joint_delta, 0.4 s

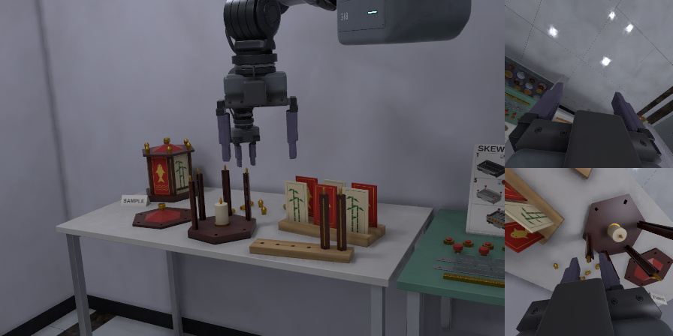R joints -41 98 -22 97 -26 0 6, 212 -594 236, 0 0 -100, 100 3 0, 38. L joints 115 55 -128 112 -69 7 -147, 441 329 462, 0 0 -100, 94 -34 0, 94. Torso joints 728. Base. Camera 681 1125 628, -27 -94 -23, -96 29 -5

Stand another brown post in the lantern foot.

R591565353672562398884500 B500500500
